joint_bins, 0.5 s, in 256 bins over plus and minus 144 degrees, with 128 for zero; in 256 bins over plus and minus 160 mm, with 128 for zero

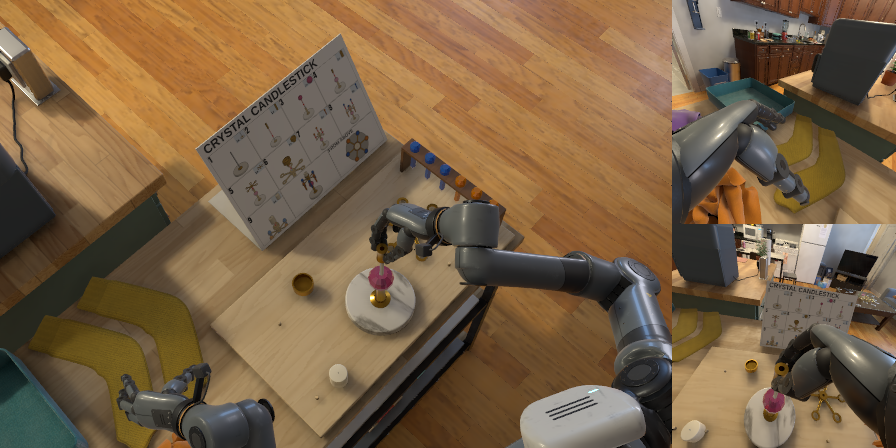R joints 37 42 -30 129 44 -85 72, 538 -39 1073, -2 45 -89, 100 3 0, 13, tips 18 31 124, 25 62 125, 6 59 124, -13 42 58. L joints -5 34 5 129 1 -80 100, 540 421 1017, 67 -19 -71, -27 -96 0, 96, tips 17 13 122, 29 -106 123, 6 -107 125, -18 -107 121. Torso joints 657. Camera 68 270 2229, 43 -20 -88, -48 -88 -4

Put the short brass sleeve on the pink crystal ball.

127 128 128 128 127 129 128 1 127 128 128 128 128 128 128 129 129 128 128 128 128 128 128 128 128 128 128 255 128 128 128 128 128 128 128 128 128 128 128 128 128
